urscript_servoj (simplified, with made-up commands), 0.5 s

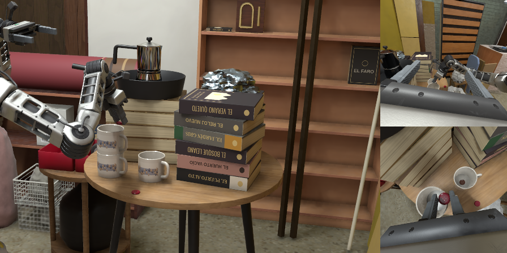R joints 46 44 -29 116 -128 102 32, 491 -234 210, 48 8 -87, 17 -99 0, 29. L joints 63 25 -24 141 -114 70 21, 326 -10 482, 41 -91 -7, -90 -39 -17, 110. Torso joints 388. Camera -441 -1627 652, 65 72 -27, 75 -66 3
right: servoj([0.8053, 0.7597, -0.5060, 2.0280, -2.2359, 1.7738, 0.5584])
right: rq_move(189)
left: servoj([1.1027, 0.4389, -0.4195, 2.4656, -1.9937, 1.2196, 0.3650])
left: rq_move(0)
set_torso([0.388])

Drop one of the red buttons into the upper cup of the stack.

right: servoj([0.8576, 0.7429, -0.6573, 2.0909, -2.2509, 1.7530, 0.7093])
right: rq_move(212)
left: servoj([1.1030, 0.4390, -0.4189, 2.4656, -1.9929, 1.2197, 0.3650])
